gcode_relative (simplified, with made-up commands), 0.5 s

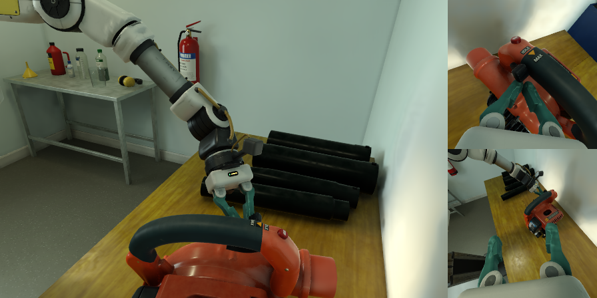R 430 -154 596, 26 79 -56, 96 -23 13, 72. L 686 179 321, 58 -54 -61, -68 -73 1, 0. Camera 792 -180 648, -33 82 -46, 92 38 2

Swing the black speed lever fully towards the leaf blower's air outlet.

T1 G91 G1 X-0.3 Y-0.1 Z0.1
T2 G91 G1 X8.0 Y1.6 Z15.9
